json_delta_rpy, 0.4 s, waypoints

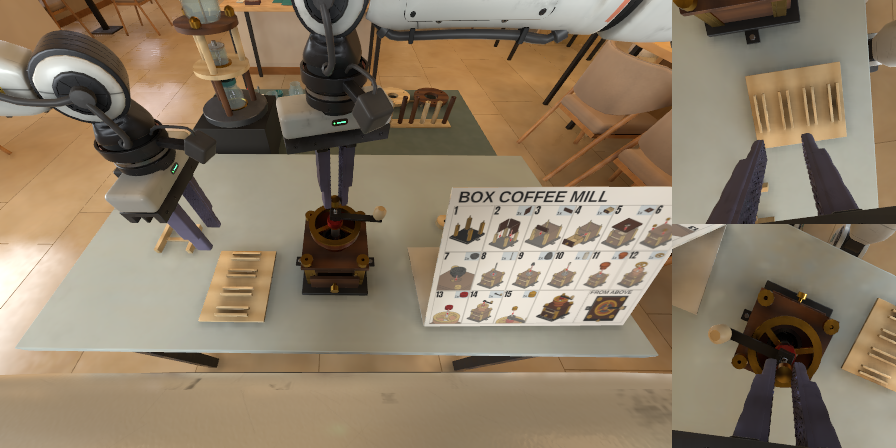R 414 1 236, 0 0 -100, -25 97 0, 17. L 381 233 178, 0 0 -100, -100 2 0, 38. Base. Head 0 54. Camera 143 0 537, 58 0 -81, 0 -100 0

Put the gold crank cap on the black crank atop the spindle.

{"right": {"position": {"x": 0.1, "y": 1.4, "z": -0.9}, "grip": 0.00}, "left": {"position": {"x": -0.1, "y": 0.0, "z": 0.0}, "rotation": {"roll": 0.1, "pitch": 0.0, "yaw": 0.0}}, "base": {"forward": 0.1, "left": 0.0, "turn_left": 0.0}}
